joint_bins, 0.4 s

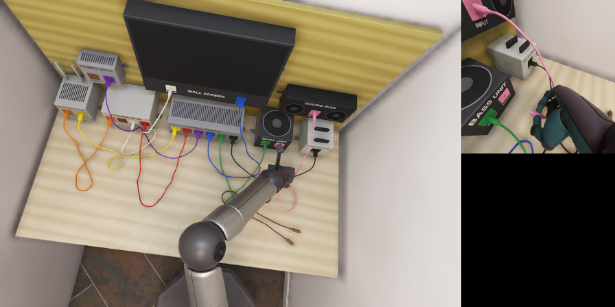R joints -16 53 -42 90 35 21 63, 656 -166 73, 43 24 -87, 7 -97 -24, 0, tips 18 36 106, 19 56 109, 7 45 62, -10 43 55, -22 42 50. Torso joints 616. Base. Camera 313 88 1158, 33 -7 -94, 11 -99 11

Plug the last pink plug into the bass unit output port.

129 151 119 99 129 145 151 0 128 128 128 128 128 128 128 128 129 128 128 128 128 128 129 128 128 128 128
